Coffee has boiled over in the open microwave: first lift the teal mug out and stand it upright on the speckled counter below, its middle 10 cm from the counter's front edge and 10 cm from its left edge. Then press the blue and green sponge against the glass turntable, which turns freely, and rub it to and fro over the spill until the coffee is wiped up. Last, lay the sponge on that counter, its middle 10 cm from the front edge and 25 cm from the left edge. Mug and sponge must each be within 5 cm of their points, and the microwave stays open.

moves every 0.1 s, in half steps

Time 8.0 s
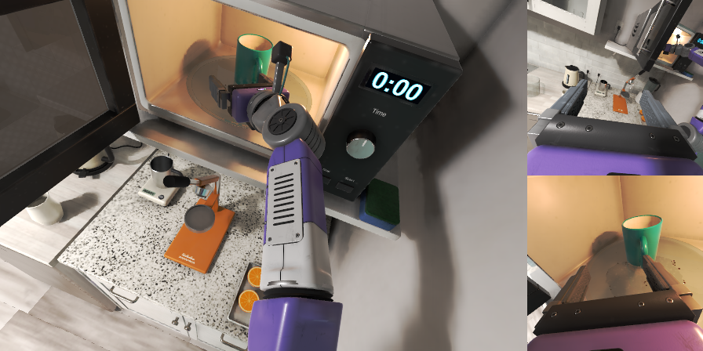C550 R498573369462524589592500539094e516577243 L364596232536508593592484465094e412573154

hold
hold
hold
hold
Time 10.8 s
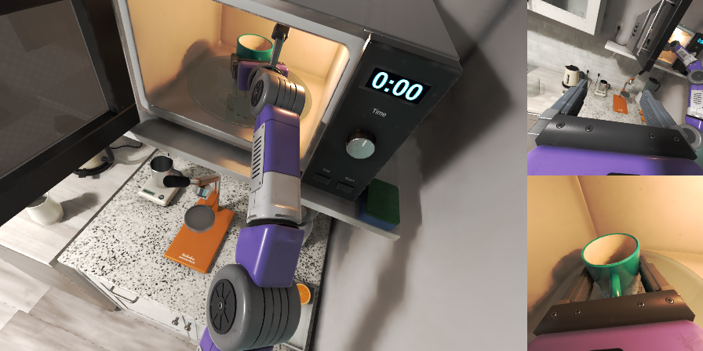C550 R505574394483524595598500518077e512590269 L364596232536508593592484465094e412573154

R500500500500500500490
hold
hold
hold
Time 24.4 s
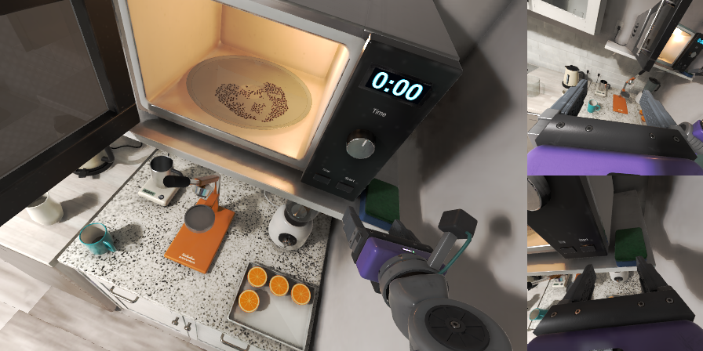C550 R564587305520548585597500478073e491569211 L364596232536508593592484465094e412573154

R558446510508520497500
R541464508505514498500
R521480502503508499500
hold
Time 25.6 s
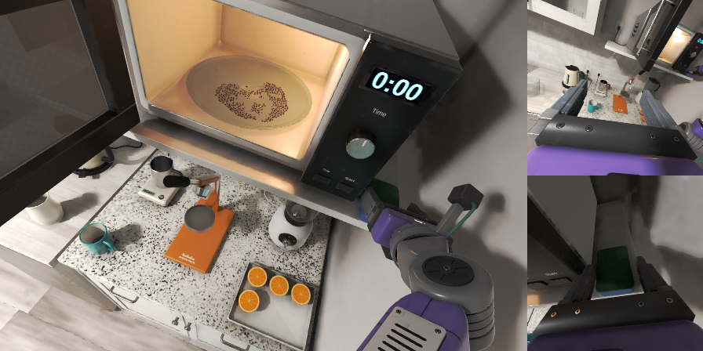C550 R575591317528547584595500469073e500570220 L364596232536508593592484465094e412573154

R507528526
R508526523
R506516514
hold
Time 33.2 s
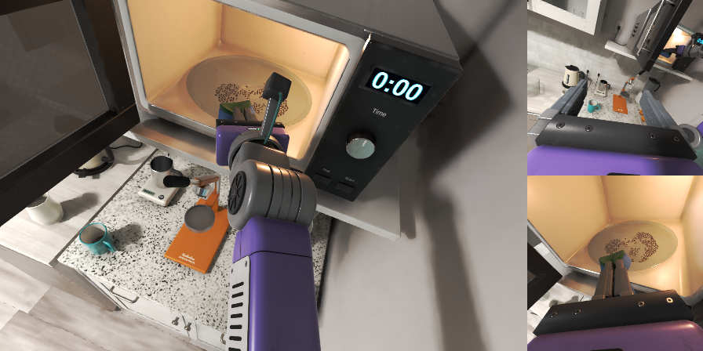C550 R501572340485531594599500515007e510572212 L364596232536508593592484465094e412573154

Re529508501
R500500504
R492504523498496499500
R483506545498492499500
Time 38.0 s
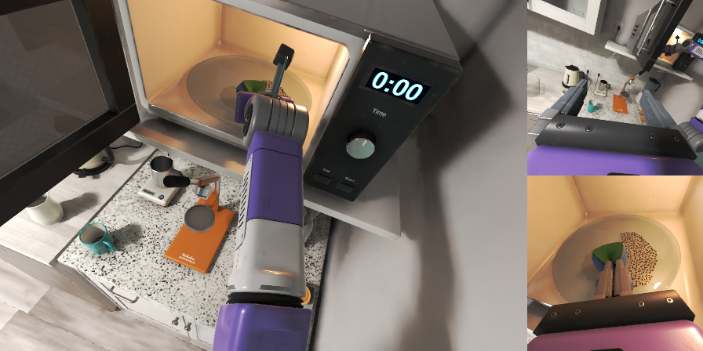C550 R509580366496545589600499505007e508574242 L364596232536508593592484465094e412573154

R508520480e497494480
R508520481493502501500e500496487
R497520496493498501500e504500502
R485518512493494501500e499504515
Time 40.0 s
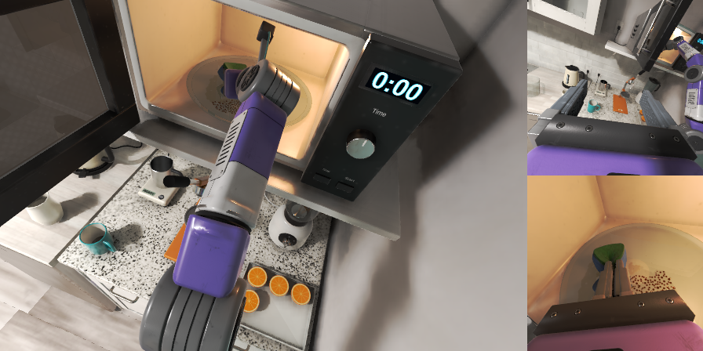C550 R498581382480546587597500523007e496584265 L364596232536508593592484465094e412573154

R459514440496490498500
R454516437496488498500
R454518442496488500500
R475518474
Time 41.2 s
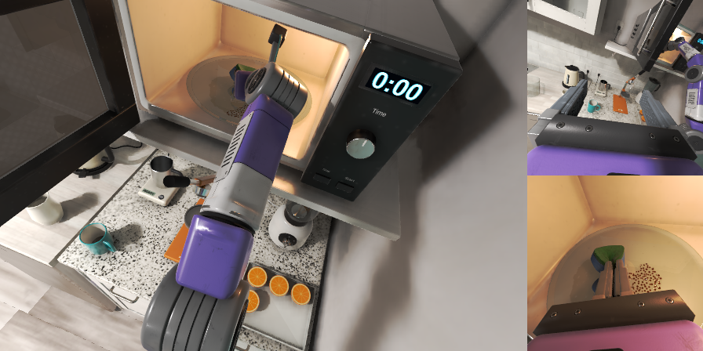C550 R506581382488546588599500513007e496584265 L364596232536508593592484465094e412573154

R543514448496516498500
R546516447496514498500
R539516451496512500500
R513516466496504500500
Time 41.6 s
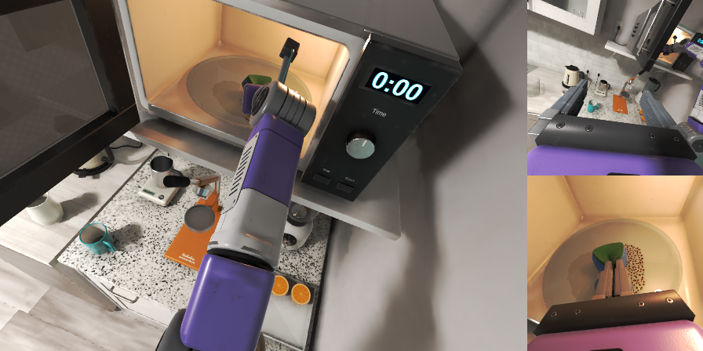C550 R512580372496545589600500505007e499576251 L364596232536508593592484465094e412573154

R476516485496496500500
R445518501494486499500
R426518508494476499500
R414516509496470500500
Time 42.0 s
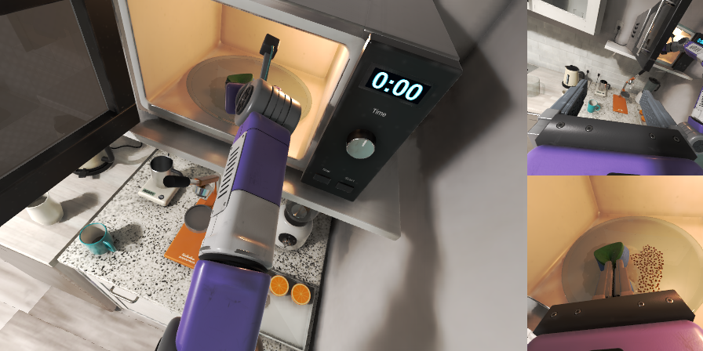C550 R502581372487545588599499515007e499576250 L364596232536508593592484465094e412573154

R409516509495466502500
R417516508495466502500
R428518507496470500500
R448518504496480500500
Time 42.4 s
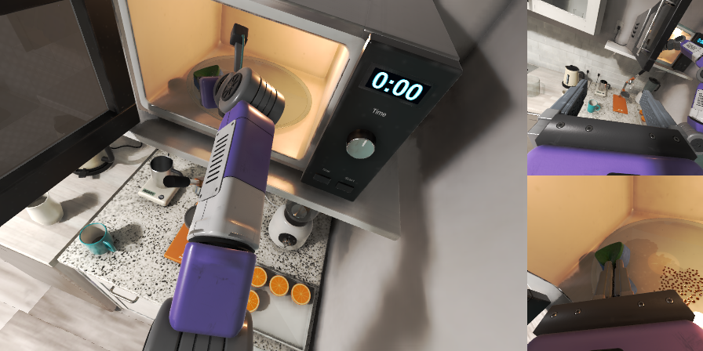C550 R485581374468545583593498536007e497578255 L364596232536508593592484465094e412573154

R474516502495490502500
hold
hold
R497518501
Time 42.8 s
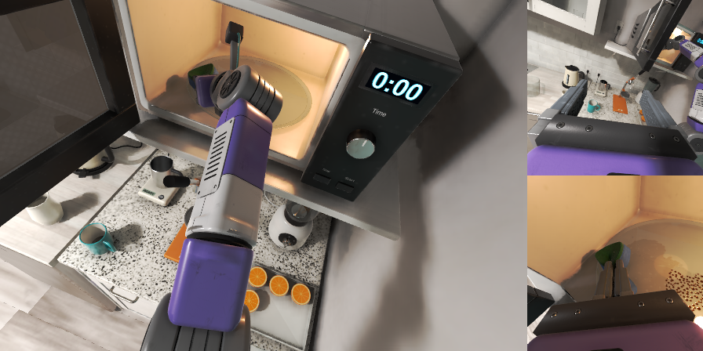C550 R483581374465545582592499540007e496578256 L364596232536508593592484465094e412573154

R509518514496502500500
R522516527496506500500
R529516535495508502500
R537516537495510502500
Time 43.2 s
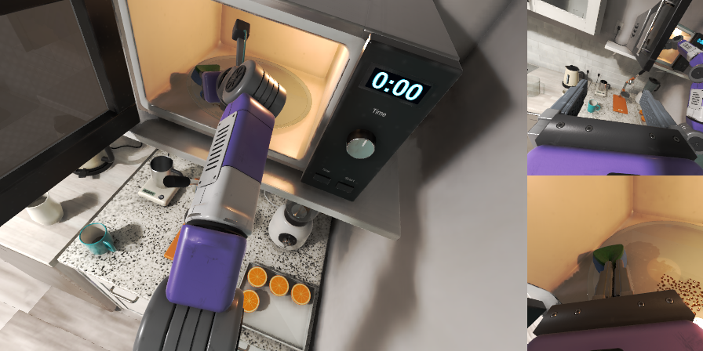C550 R486581379467546583593500537007e495581261 L364596232536508593592484465094e412573154

R548516530496514500500
R558516519498518499500
R569516516498522499500
R574516514496524498500
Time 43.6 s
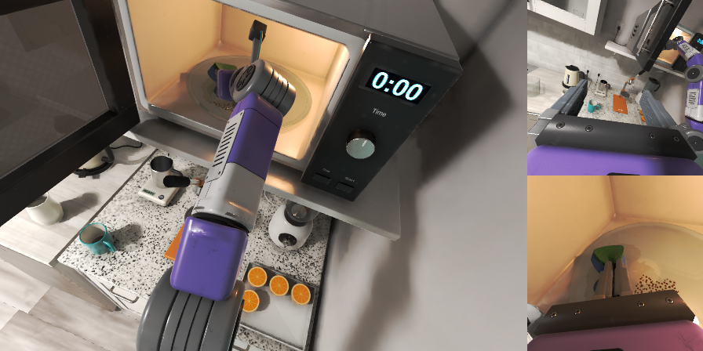C550 R496581382477546586597501526007e496583265 L364596232536508593592484465094e412573154

R573516516497524496500
R563516513497520496500
R548514491496516498500
R536514467496514498500
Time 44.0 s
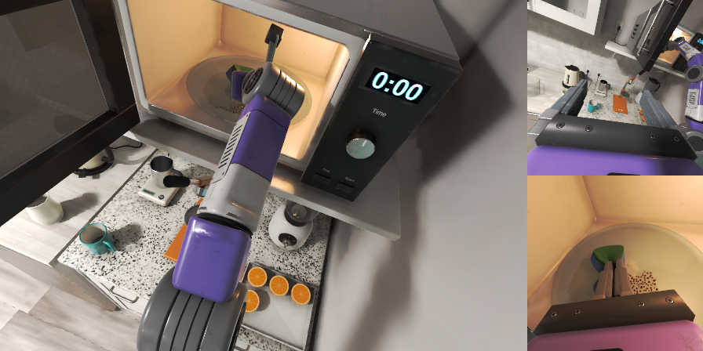C550 R504581382487546588599500514007e496583264 L364596232536508593592484465094e412573154

R532514447496512498500e505458426
R531514437496512498500e513460419
R525514439496512500500e522470424
R514516451496508500500e524480441
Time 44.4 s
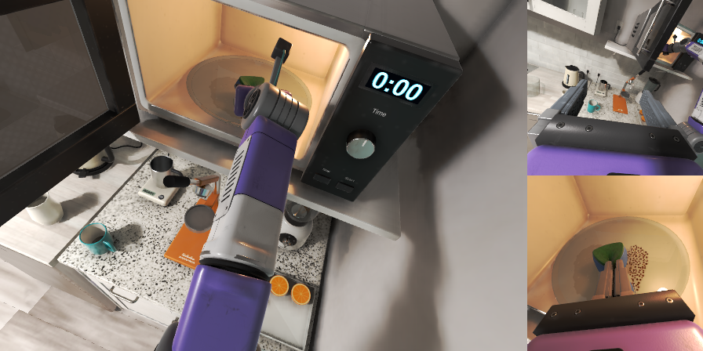C550 R508580371493545589600499508007e499575248 L364596232536508593592484465094e412573154

R482518482496496500500
R451518512496484500500
R426518529494472499500
R412516535494464499500
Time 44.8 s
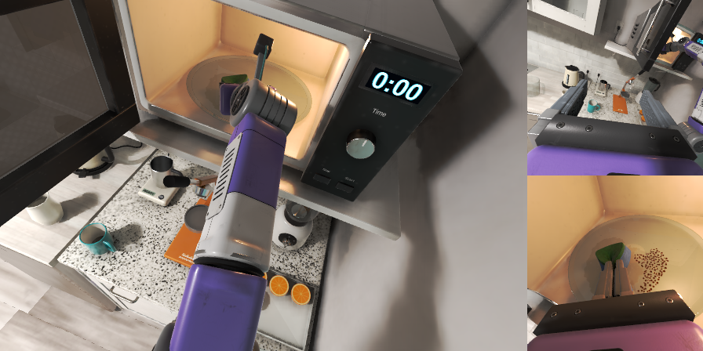C550 R497581372482546587598498521007e498575249 L364596232536508593592484465094e412573154

R413516536495464502500
R431516532496468503500
R481516528497486501500
R528516528496506500500
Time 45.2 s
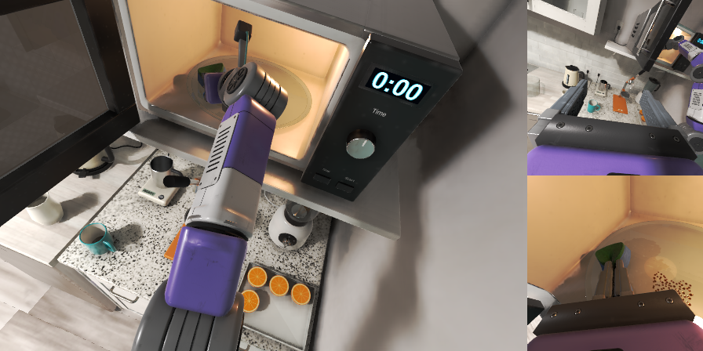C550 R488581378469546583593499536007e495580260 L364596232536508593592484465094e412573154

R556516532495518502500
R571516537497524501500
R577516538497524501500
R576516531498522499500
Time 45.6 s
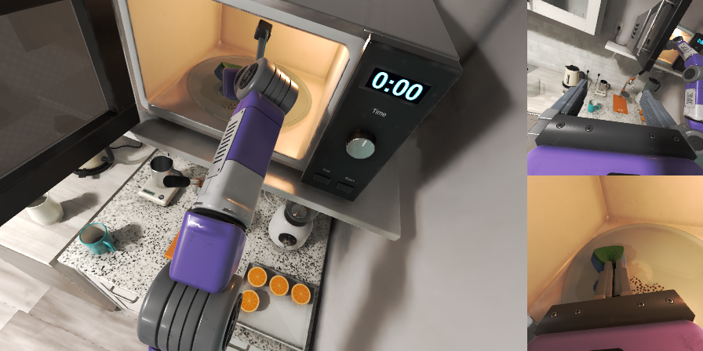C550 R497581384479546586597500524007e495585267 L363596232536508593592484465094e412573154

R571516506496522498500
R566514478496522498500
R563514461496522498500
R555514459496518498500
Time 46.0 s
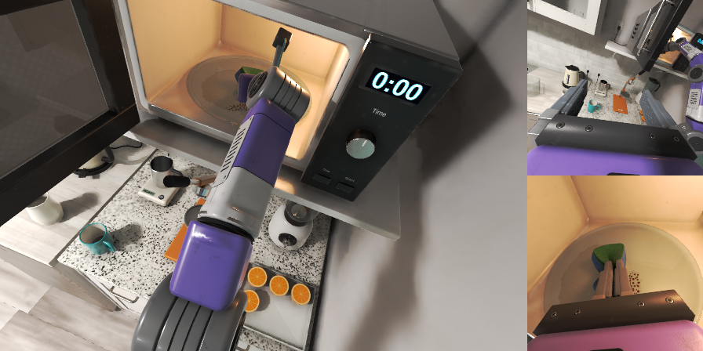C550 R508581381491546588599500510007e496581262 L363596232536508593592484465094e412573154

R512516477496504498500
R461516497496486498500
R420516510496472500500
R401516511496464500500
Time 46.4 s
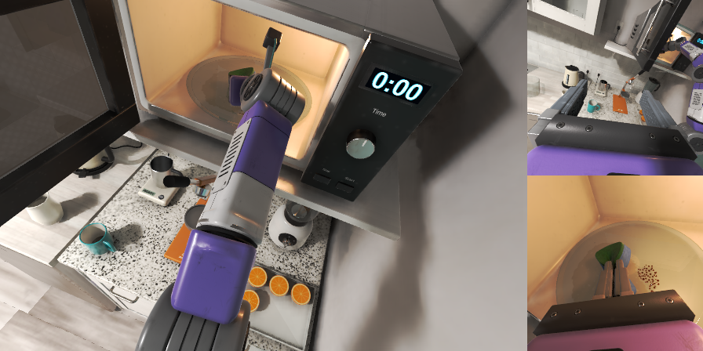C550 R500580379482545587598499521007e496579258 L364596232536508593592484465094e412573154

R400518513496464500500
R415514507496468500500
R451492486501480503500
R483470459506492505500
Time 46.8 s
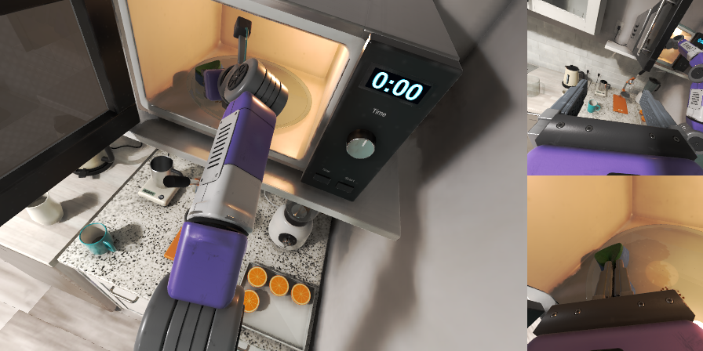C550 R486579378466544583592498538007e495581261 L364596233536508593592484465094e412573154

R500466435510500507500
R505474421510504507500
R499490429508504506500
R495498445505502503500
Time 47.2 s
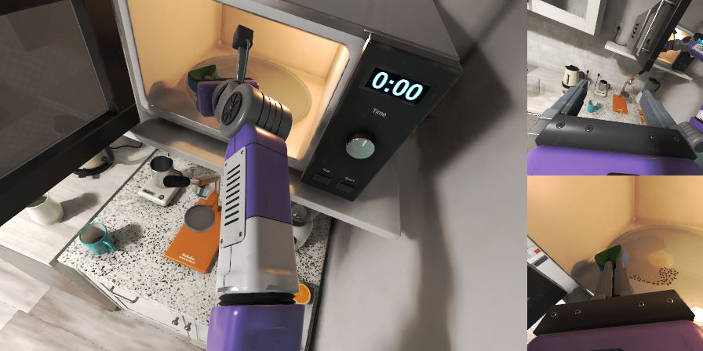C550 R485574363466536587593500536007e508574242 L364596232536508593592484465094e412573154

R493500453505502503500e588516458
R496496460505502503500e560512464
R499492463506502501500e523502465
R495494470504502500500e502494467
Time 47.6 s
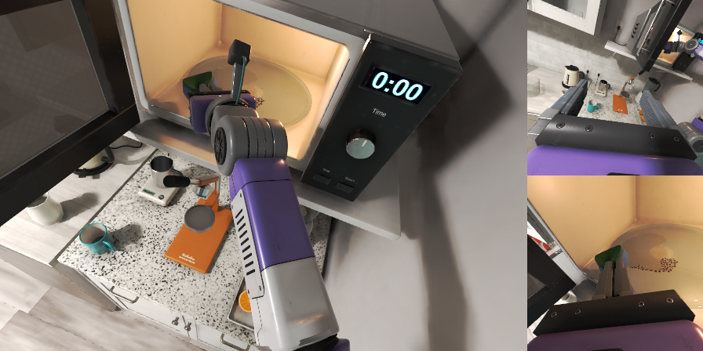C550 R485573355467532589594500535007e521576234 L364596232536508593592484465094e412573154

R495498475504502502500e497492467
R492498476504500502500e497494467
R496498473504500502500e495496466
R496496469504502502500e496496464
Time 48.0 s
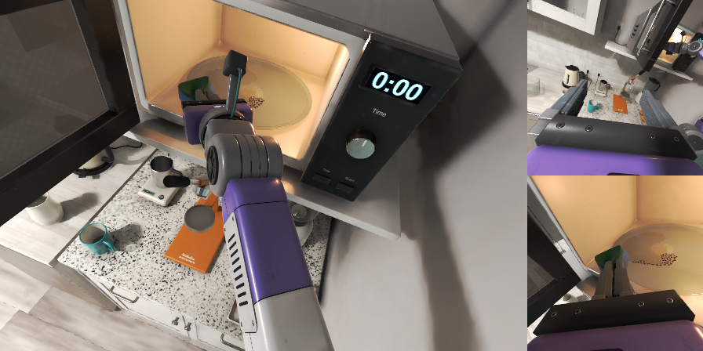C550 R484573349468529590594500534007e520575227 L364596232536508593592484465094e412573154

R497496476e497496471
R497498489503500499500
hold
hold
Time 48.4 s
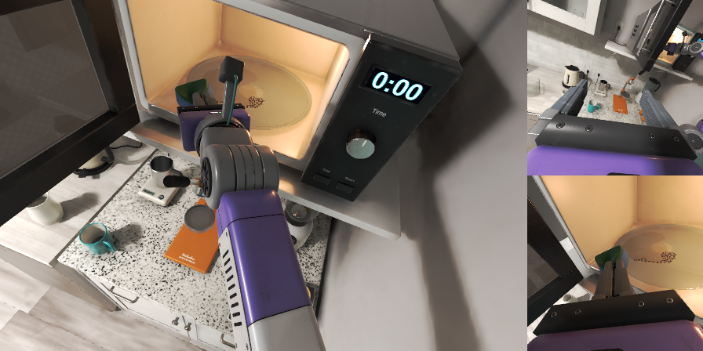C550 R483572347468528591594499533007e519575223 L364596232536508593592484465094e412573154

hold
R502500501
R512504515496500500500
R525508534492500498500
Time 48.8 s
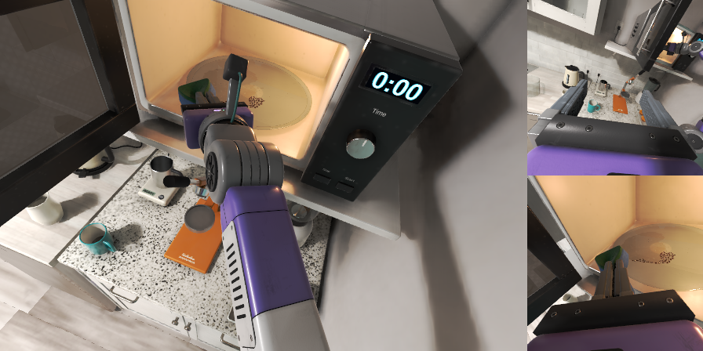C550 R484572348468529590594500533007e519575225 L364596232536508593592484465094e412573154

R540514553487502495500
R545520560485502494500
R536528560485500494500
R525534552485500494500
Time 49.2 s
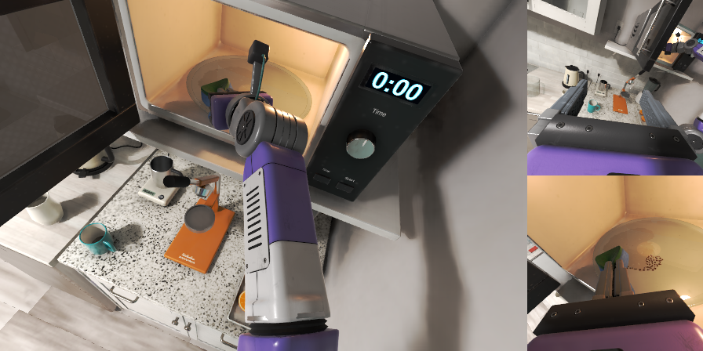C550 R493578361470541586594500533007e515575237 L364596232536508593592484465094e412573154

R514534541487502495500
R504530531488500496500
R489524535493498496500
R477518544496494498500
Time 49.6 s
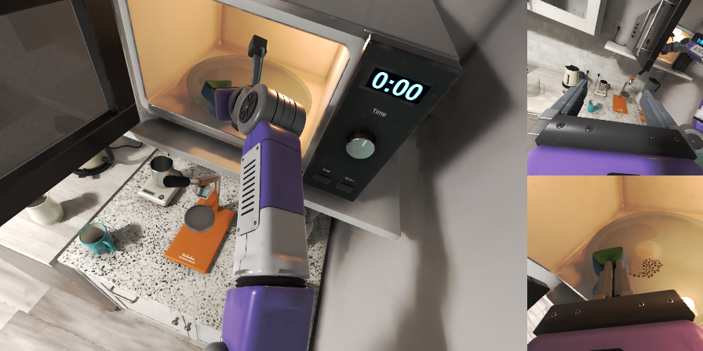C550 R493580367470546584594500534007e510577247 L364596231536508593592484465094e412573154

R467516557496492498500
R466518565496492498500
R467516562499492497500
R480516551
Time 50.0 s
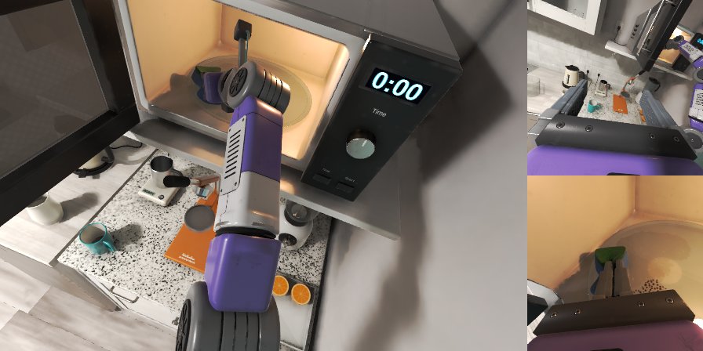C550 R485581379464546581592500540007e504582261 L364596232536508593592484465094e412573154

R526516532498510499500
R575516517496528498500
R602514508497538496500
R607514507497538496500
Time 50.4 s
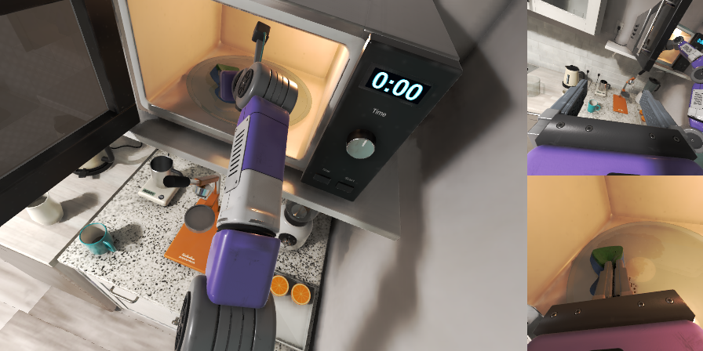C550 R498581381480546587597500522007e504583263 L364596232536508593592484465094e412573154

R606514508497534496500
R598514507497530496500
R565514496496520498500
R531514485496510498500
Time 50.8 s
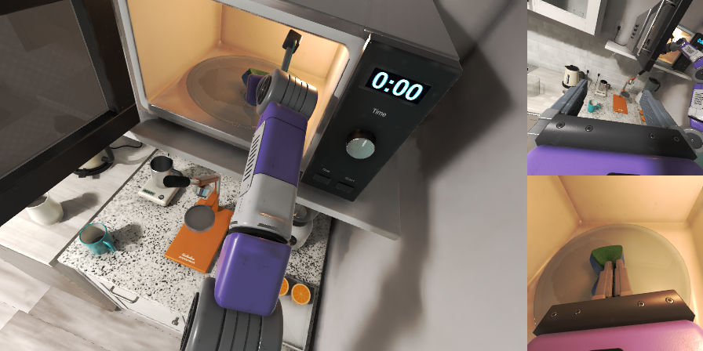C550 R513581381494546589600501506007e505583261 L364596232536508593592484465094e412573154

R512514477497506496500
R500514475
R477514479496496498500
R452516484496486500500
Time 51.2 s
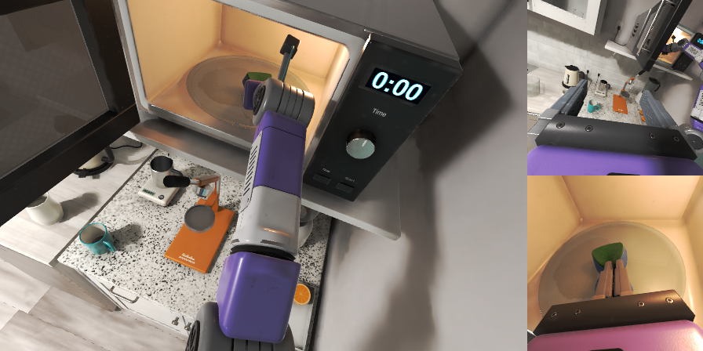C550 R511581376494545589600500507007e507579254 L364596232536508593592484465094e412573154

R431516484494480499500
R419516482494478499500
R418516484494476499500
R428512482496476500500
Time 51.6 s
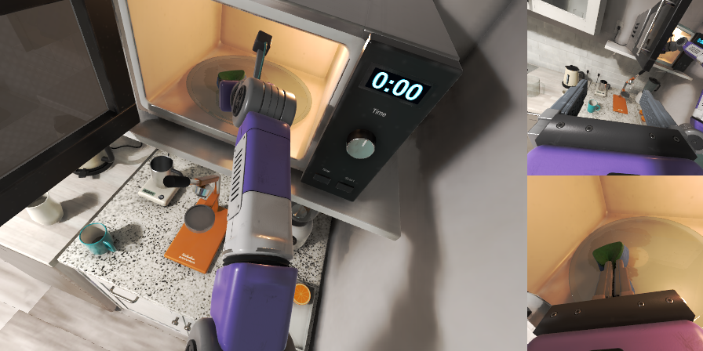C550 R496581373481545587598499522007e507578251 L364596232536508593592484465094e412573154

R452490466502480501500
R473466443507484504500
R476464422511486506500
R469472409512488504500
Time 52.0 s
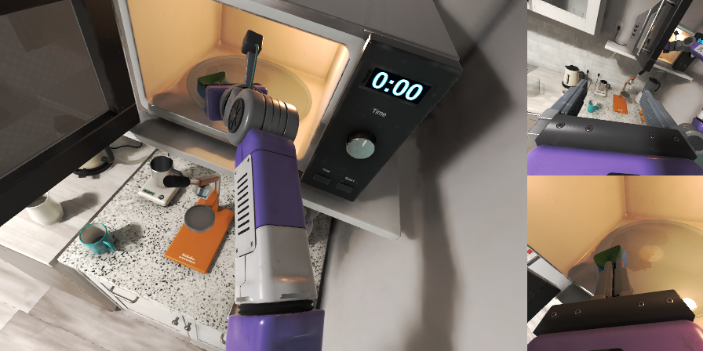C550 R489575361470539587595500533007e512575241 L364596232536508593592484465094e412573154

R464482409512490504500
R466486419511490506500e537502422
R474492437507492504500
R482494457504494502500
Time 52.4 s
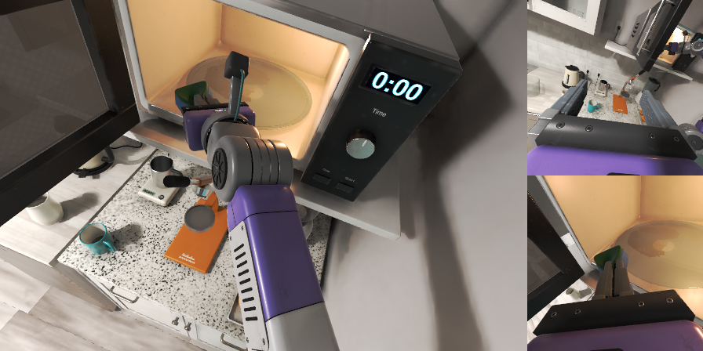C550 R484572346464532588593500538007e521575224 L364596232536508593592484465094e412573154

R490496477502496501500
R497500494
hold
hold
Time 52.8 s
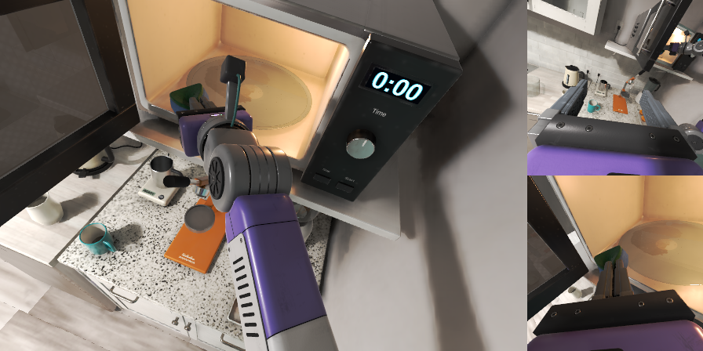C550 R482572343463531587592500539007e522576222 L364596232536508593592484465094e412573154

hold
R489500490500492500500
R480502483498482499500
R469508473495474497500
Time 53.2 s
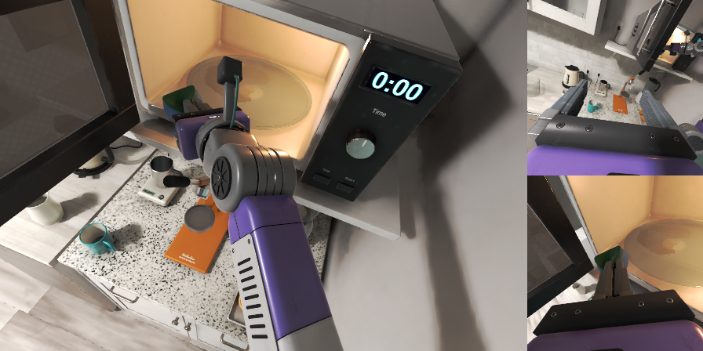C550 R480572340456532584588500547007e523576222 L364596232536508593592484465094e412573154

R461516463495468497500
R451528456493464496500
R446540451490462493500
R444556448489464490500
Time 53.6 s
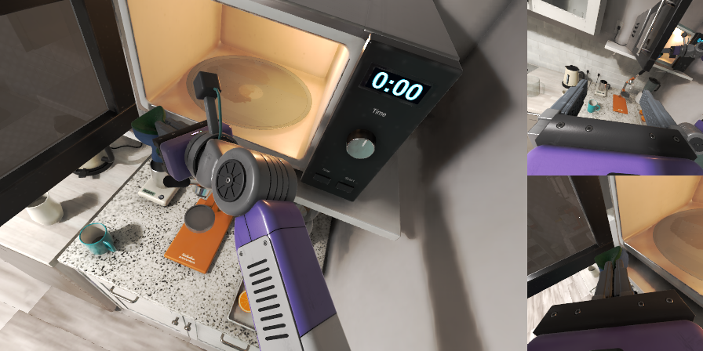C550 R469579331437539567573500568007e527578223 L364596232536508593592484465094e412573154

R443574445488468489500
R444586448489474487500
R448594452490478485500
R452600459490482485500
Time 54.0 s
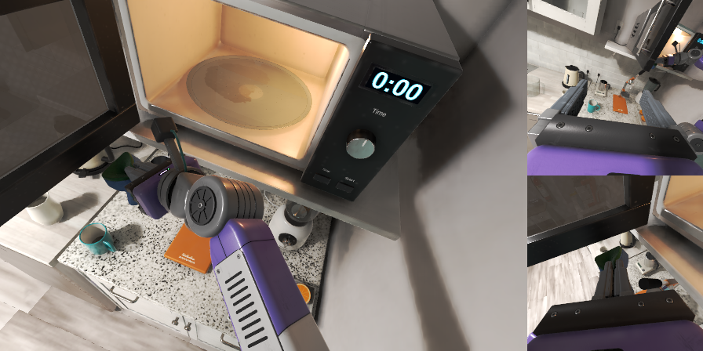C550 R459596321431549553560499580007e529579222 L364596232536508593592484465094e412573154

R456602463488484485500
R459604470490486485500
R461606475491486486500
R465608481493484487500
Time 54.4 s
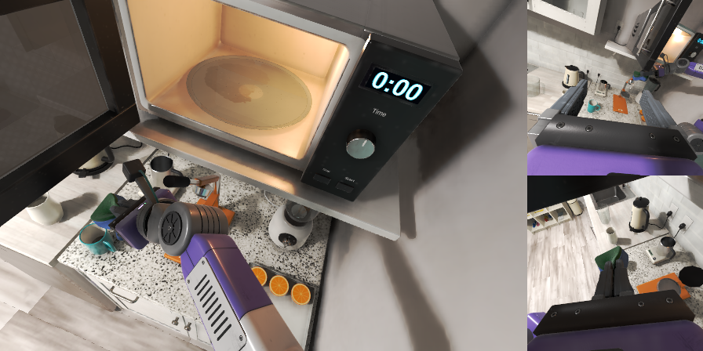C550 R449621314431561540550499587007e527578225 L364596232536508593592484465094e412573154

R470610489492484489500
R472610497494486490500
R473610504497488494500
R474610511497490496500
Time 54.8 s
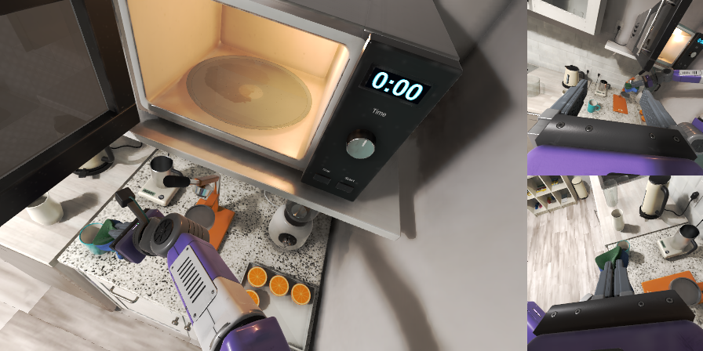C550 R443642313432566531541500591007e519576234 L364596232536508593592484465094e412573154

R476608516499492497500
R479606523501494498500
R482606529502498501500e409510579
R485606533503500506500e414524586
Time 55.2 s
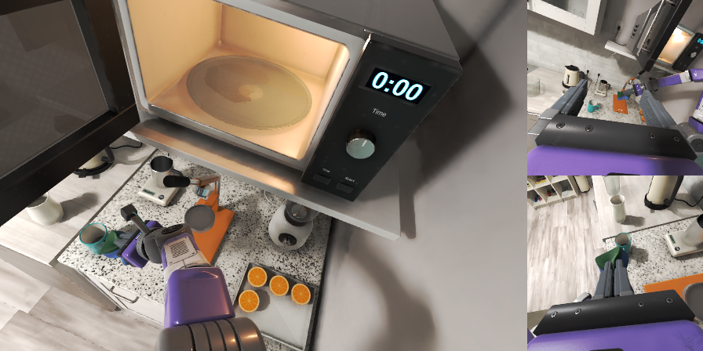C550 R438668318431567528538501593007e500576250 L364596232536508593593484465094e412573154

R486604535505502507500e425540591
R485604537504504509500e434554592
R485602537506504510500e441568591
R488602536506506510500e447578587
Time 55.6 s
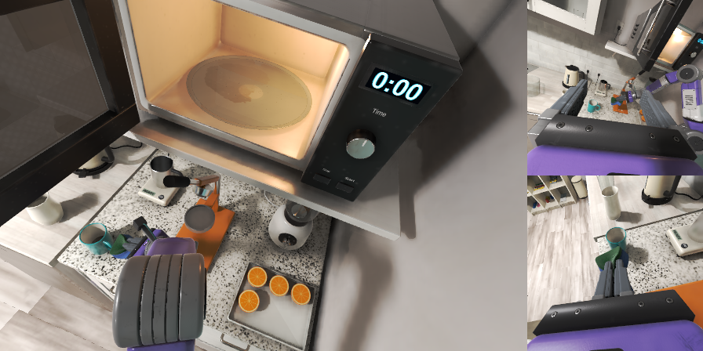C550 R435688325428562531539500592007e485587270 L364596232536508593593484466094e412573154

R488600536505508512500e454586584
R487602534507508513500e459596578
R487604529507506513500e467606571
R490604524505506512500e475610561
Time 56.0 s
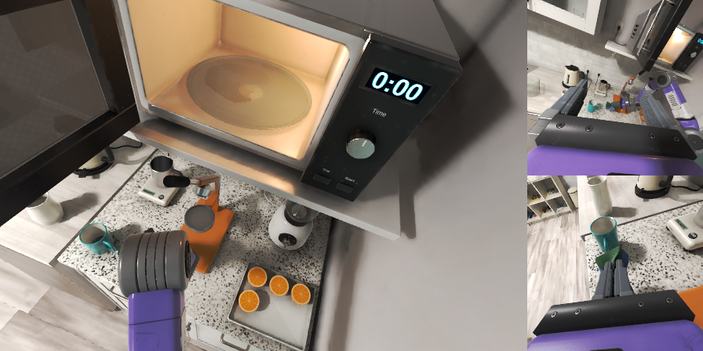C550 R433714333425554537544500590007e476608287 L364596232536508593592484466094e412573154

R490600519506506510500
R491586513506504510500
R493568510
R495550506502500505500
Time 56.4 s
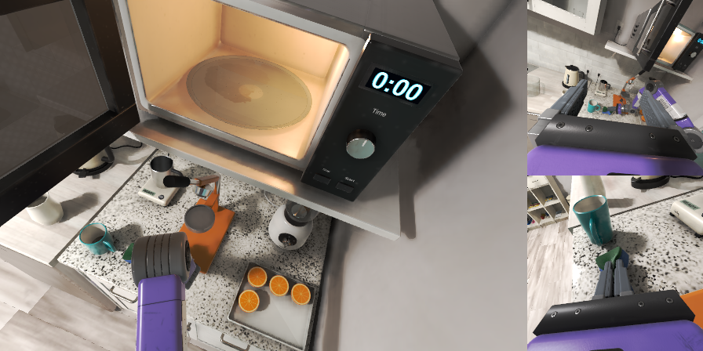C550 R431731335423549541547500589007e473628295 L364596232536508593592484465094e412573154

R496538503503500504540
R497520501501500503540
R498508499500500500540
R498504499500500500540
